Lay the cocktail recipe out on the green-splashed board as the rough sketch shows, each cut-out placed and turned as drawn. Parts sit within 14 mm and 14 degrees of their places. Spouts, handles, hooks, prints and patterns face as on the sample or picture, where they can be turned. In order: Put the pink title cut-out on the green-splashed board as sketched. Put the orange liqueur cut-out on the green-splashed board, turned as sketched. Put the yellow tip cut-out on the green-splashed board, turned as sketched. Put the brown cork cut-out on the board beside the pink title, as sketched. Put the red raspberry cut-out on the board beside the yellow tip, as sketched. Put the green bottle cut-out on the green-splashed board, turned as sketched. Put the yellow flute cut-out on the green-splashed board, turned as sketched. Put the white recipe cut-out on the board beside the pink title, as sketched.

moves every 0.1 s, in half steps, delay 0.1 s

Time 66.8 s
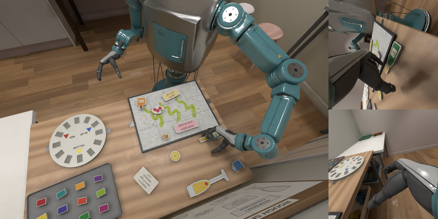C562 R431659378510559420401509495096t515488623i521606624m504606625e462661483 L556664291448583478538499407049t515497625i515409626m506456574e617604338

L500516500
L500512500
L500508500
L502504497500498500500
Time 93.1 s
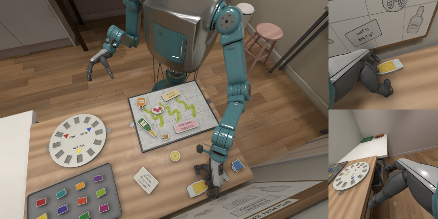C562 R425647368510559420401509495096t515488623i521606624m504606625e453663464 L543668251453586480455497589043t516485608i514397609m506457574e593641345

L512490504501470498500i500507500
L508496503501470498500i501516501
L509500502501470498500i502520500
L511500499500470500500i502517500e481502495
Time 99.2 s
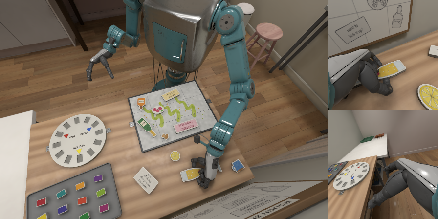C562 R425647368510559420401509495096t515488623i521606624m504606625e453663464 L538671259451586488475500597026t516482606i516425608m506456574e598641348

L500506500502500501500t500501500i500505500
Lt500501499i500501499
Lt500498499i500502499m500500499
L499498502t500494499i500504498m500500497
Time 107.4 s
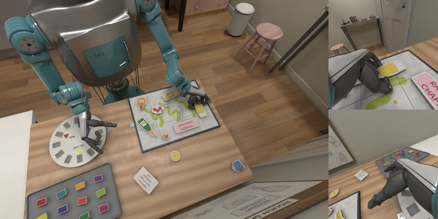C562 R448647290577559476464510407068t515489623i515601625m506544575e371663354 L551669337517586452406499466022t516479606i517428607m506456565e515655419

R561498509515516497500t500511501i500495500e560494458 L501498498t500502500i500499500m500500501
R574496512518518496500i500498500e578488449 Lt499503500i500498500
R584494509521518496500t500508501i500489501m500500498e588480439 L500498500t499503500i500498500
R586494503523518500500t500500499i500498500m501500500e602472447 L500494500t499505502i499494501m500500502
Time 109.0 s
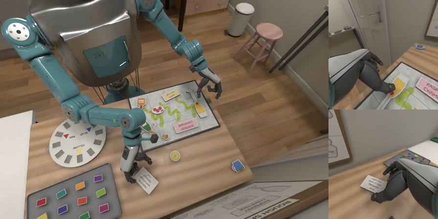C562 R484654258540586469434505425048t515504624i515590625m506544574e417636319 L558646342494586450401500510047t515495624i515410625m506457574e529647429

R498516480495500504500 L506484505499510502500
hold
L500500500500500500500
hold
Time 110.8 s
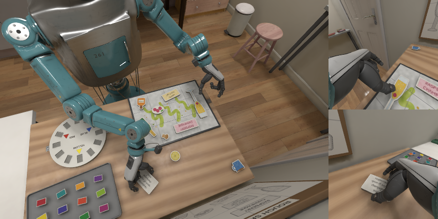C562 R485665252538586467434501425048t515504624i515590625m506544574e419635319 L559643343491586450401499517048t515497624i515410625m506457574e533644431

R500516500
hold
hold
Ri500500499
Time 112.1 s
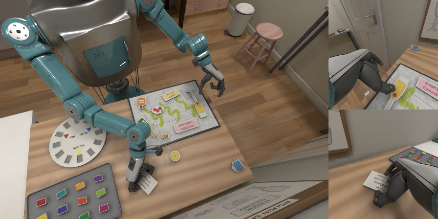C562 R486669251538586467434501425035t515512611i515581610m506544574e420634319 L559643343491586450401499517048t515497624i515410625m506457574e533644431

R501504498t499502502i500496502m500500499e498496493
Rt499503503i500495502m500500497e499498494
Rt500505500i500495499
R500496500m500500497
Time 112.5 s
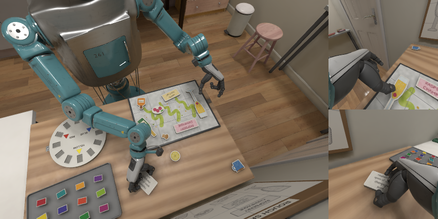C562 R486669251538586466433500425034t515513611i515580610m506544573e419633318 L559643343491586450401499517048t515497624i515410625m506457574e533644431

R500486500m500500497
R500476500m500500497
R500472500m500500497
R500482500t501505499i501495499m500500497
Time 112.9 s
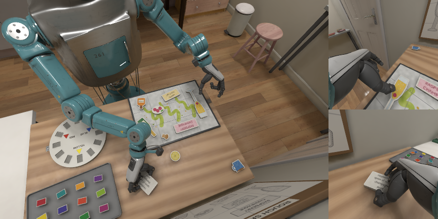C562 R486667251538586467434501425033t515514611i515579610m506544569e419633317 L559643343491586450401499517048t515497624i515410625m506457574e533644431

hold
R500498500t500507499i501493499m500500497
hold
R503496502
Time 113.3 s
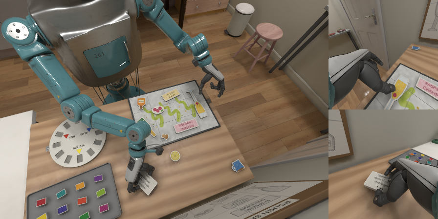C562 R486664251538586467433501425033t516514610i516579610m506544566e419632317 L559643343491586450401499517048t515497624i515410625m506457574e533644431

R509486517500492500500t500506499m500501498
R518472539500482500500
R527468559500474500500
R536472574500470500500
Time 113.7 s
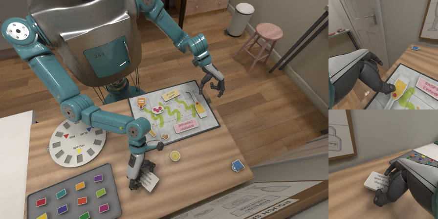C562 R488661255540586469438501421033t515514610i516579610m506545563e418633317 L559643343491586450401499517048t515497624i515410625m506457574e533644431

R542484583500468500500e493516512
R543494589500468500500
R543498589500468500500
R544500590502468501500
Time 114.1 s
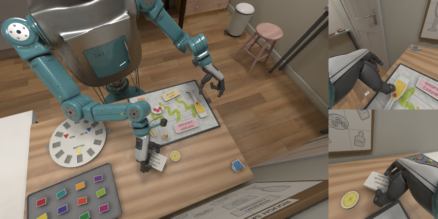C562 R497657273546586479458500409033t515514610i516579610m506545563e417637320 L559643343491586450401499517048t515497624i515410625m506457574e533644431

R545500588500468500500e508510516
R545500588500468500500e506498502
R543500589501468498500e507486491
R543500589503468500500e511482489
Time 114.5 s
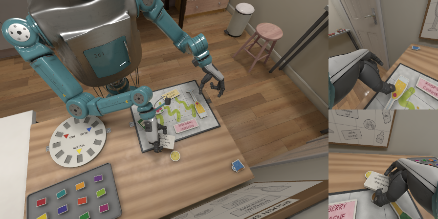C562 R507657292550586490481500402033t515514610i516579610m506545563e418639323 L559643343491586450401499517048t515497624i515410625m506457574e533644431

R544500587502470501500e517476488
R545500588500468500500e522466484
R543500584501468498500e523456480
R540502579503468500500e525454481
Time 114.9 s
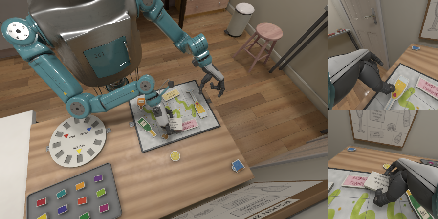C562 R516657312551586502504500400033t515514610i516579610m506545563e422634321 L559643343491586450401499517048t515497624i515410625m506457574e533644431

R534512567502470501500e522458484
R528522555500472500500e517466488
R519526538500478500500e510474490
R512528524503484500500e506482492
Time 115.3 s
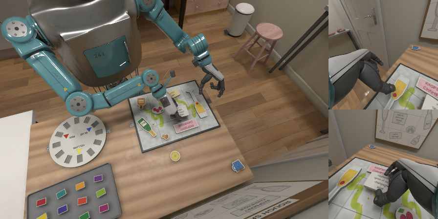C562 R524660328549586513526500403033t515514610i516579610m506545563e427625317 L559643343491586450401499517048t515497624i515410625m506457574e533644431

R506526512e504488495
R502522504500498500500e501494498
R500516500e500498500
R501510498
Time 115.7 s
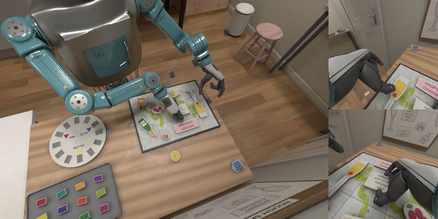C562 R526665331548586517533501405033t515514610i516579610m506545563e428622317 L559643343491586450401499517048t515497624i515410625m506457574e533644431

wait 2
Rt500504500i500495499
R499502502t500501500i500498500
R499498502t500500501i500500501
R500492500t499499503i500502503
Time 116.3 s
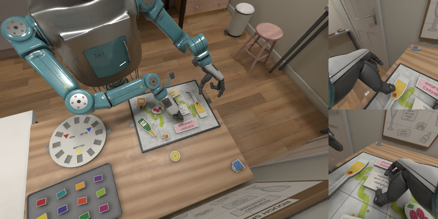C562 R526666331548586517533500405033t516514610i516579610m506545563e428622317 L559643343491586450401499517048t515497624i515410625m506457574e533644431

R500488500t499498504i500503504
R500486500t500495506i500506508m500499503
R498478499t501493508i500507509m500499506
R497468498i500505507
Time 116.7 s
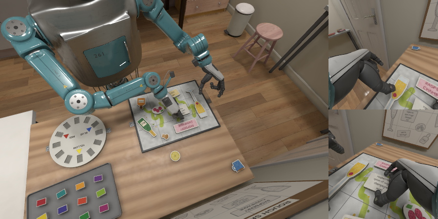C562 R526664331548586517533501405037t515512615i515583615m506545564e428621316 L559643343491586450401499517048t515497624i515410625m506457574e533644431

R488462496t500497504m500500506
R477460490i500501502m500500505
R465456486t500495503i500506503m500500504e476480469
R457450484t500490503i500507503m500500503e470476464
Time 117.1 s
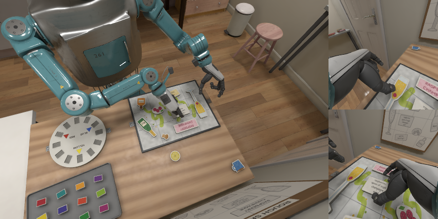C562 R523656330548586517532500405045t515506621i515588623m506544571e426619313 L559643343491586450401499517048t515497624i515410625m506457574e533644431

R451438485t501490502i500507502e467472461
R452428483t502492501i500505501e469468465
R461434485t500497500e475470473
R470450490t499499500e482476481
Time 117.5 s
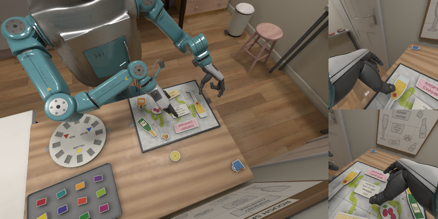C562 R513643327548586517532500405060t516496624i515598626m506544574e419613305 L559643343491586450402499517048t515497624i515410625m506457574e533644431

R484474495
hold
hold
hold
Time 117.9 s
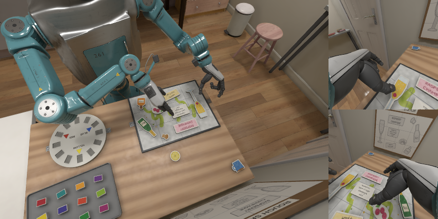C562 R509636325548586517532501405062t516495624i515599626m506544574e417610303 L559643343491586450401499517048t515497624i515410625m506457574e533644431

hold
hold
hold
hold
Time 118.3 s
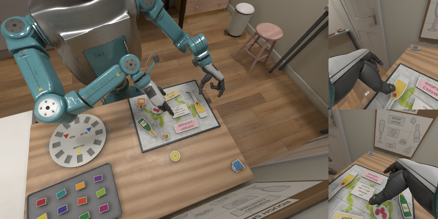C562 R509636325548586517532501405062t516495624i515599626m506544574e417610303 L559643343491586450401499517048t515497624i515410625m506457574e533644431

hold
hold
hold
hold
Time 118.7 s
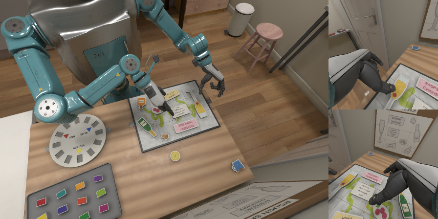C562 R509636325548586517532501405062t516495624i515599626m506544574e417610303 L559643343491586450401499517048t515497624i515410625m506457574e533644431

done
